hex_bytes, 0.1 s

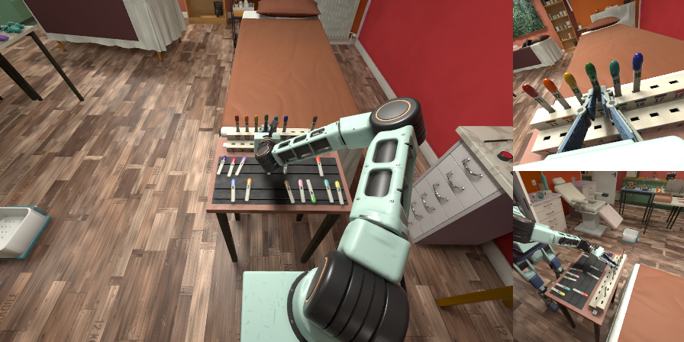R 41 619 701, 1 37 93, 100 0 -1, 13. Base. Camera 714, 0 80 61, 100 0 0

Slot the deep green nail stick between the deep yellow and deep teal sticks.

7E87FE808800800800F0F800800800
